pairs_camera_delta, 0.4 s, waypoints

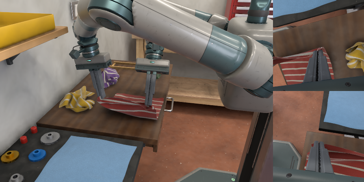R 46 43 851, -12 98 -13, -98 -10 18, 2. L -140 15 888, 16 90 41, -94 2 33, 2. Base. Camera 1333, 1 -89 -45

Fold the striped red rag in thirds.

R: position x=-3 y=+26 z=-1 rotation rx=+0.0 ry=+0.0 rz=+0.1 grip=-2 | L: position x=-3 y=+27 z=-1 rotation rx=+0.0 ry=+0.2 rz=+0.2 grip=-2 | base forward=+0 left=+0 turn_left=+0.0
